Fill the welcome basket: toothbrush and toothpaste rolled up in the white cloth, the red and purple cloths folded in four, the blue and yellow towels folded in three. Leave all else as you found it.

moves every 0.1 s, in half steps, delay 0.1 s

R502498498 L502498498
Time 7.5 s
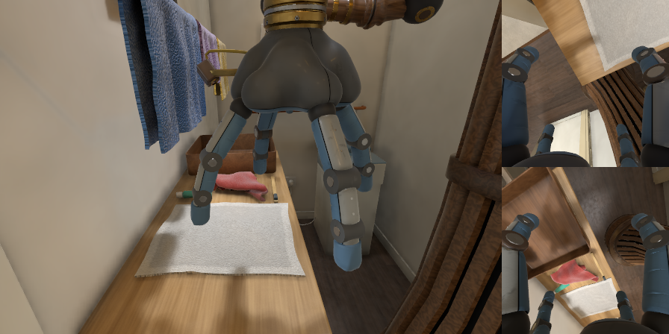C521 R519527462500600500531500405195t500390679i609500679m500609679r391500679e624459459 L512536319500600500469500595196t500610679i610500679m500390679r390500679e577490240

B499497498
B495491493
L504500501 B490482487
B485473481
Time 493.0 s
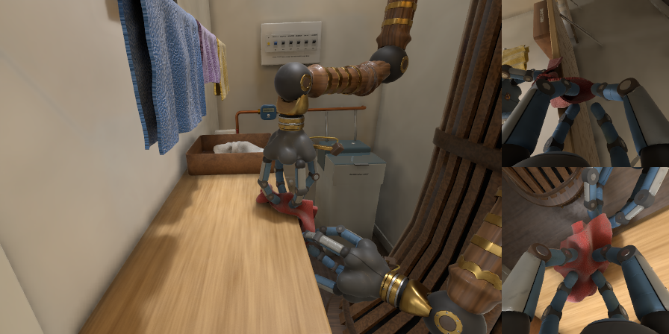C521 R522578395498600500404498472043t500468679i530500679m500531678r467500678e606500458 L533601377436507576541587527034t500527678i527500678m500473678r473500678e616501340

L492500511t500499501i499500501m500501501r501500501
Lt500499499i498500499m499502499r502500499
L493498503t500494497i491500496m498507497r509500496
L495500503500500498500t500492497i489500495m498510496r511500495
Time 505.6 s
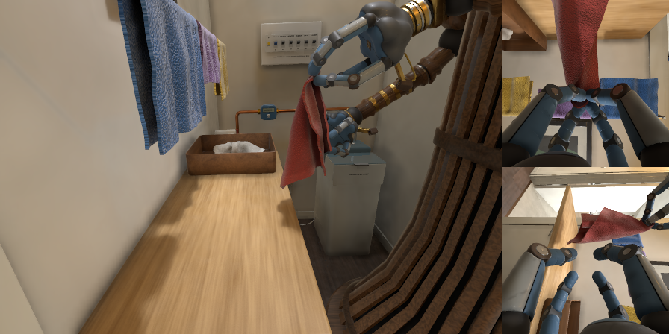C521 R555554437442508419439430536046t500467679i533500679m500533679r467500679e677482487 L533503386410542509524566429006t500514675i512502674m497488674r486498675e646481289

L467494481505518526500
L467494479505518527500e500464449
L469494482503518527500
L471494484503518525500
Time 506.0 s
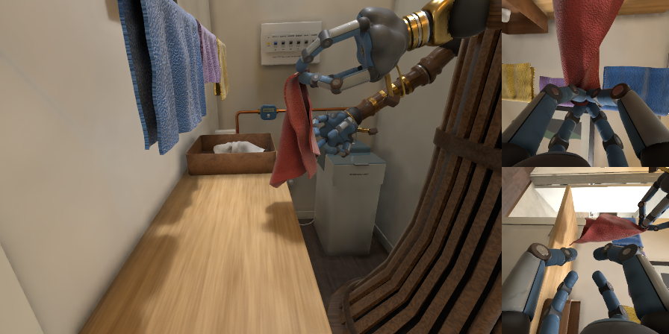C521 R555554437442509419439430536046t500467679i533500679m500533679r467500679e677482487 L526501382406526520504570429006t500513675i512502674m497488675r486498675e646474279

L473496484502516521500
L478498487501512516500
L485498493500508512500
L493498496500506508500
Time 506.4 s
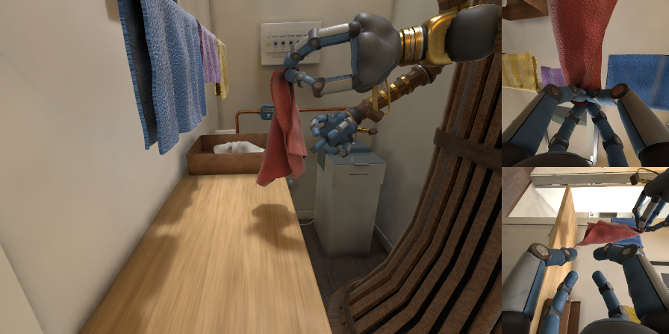C521 R555554437442509419439430536046t500467679i533500679m500533679r467500679e677482487 L520500380406512531486570430006t500513675i512502674m497488675r486498675e646471276

hold
hold
hold
hold
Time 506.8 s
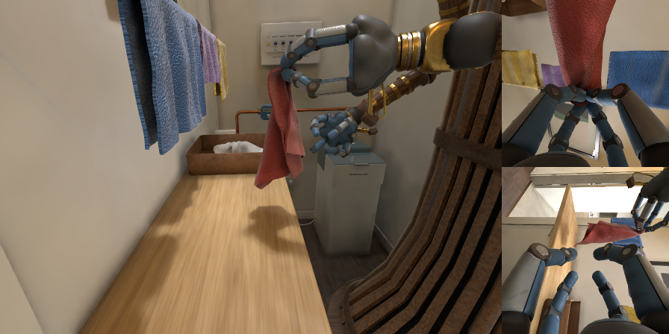C521 R555554437442509419439430536046t500467679i533500679m500533679r467500679e677482487 L520500379406510532483570431006t500513675i512502674m497488675r486498675e646471275

hold
hold
hold
hold
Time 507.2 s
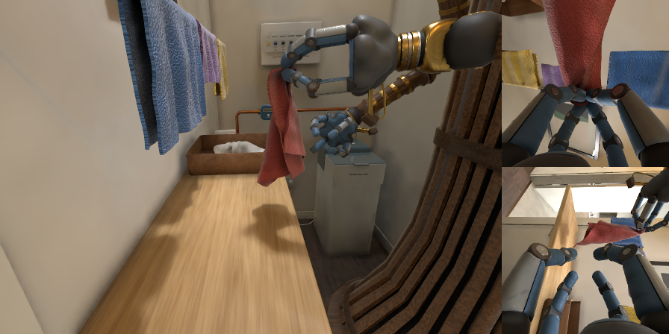C521 R555554437442509419439430536046t500467679i533500679m500533679r467500679e677482487 L520500379406510532483570431006t500513675i512502674m497488675r486498675e646471275

hold
hold
hold
hold
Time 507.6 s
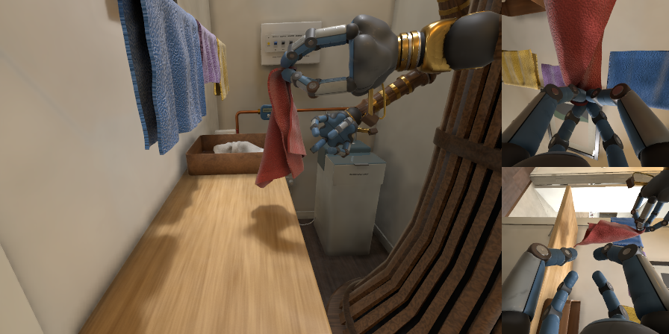C521 R555554437442509419439430536046t500467679i533500679m500533679r467500679e677482487 L520500379406510532483570431006t500513675i512502674m497488675r486498675e646471275

hold
hold
hold
hold
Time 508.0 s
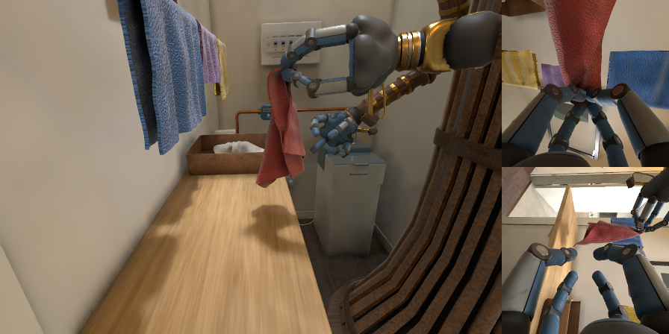C521 R555554437442509419439430536046t500467679i533500679m500533679r467500679e677482487 L520500379406510532483570431006t500513675i512502674m497488675r486498675e646471275

hold
hold
hold
hold
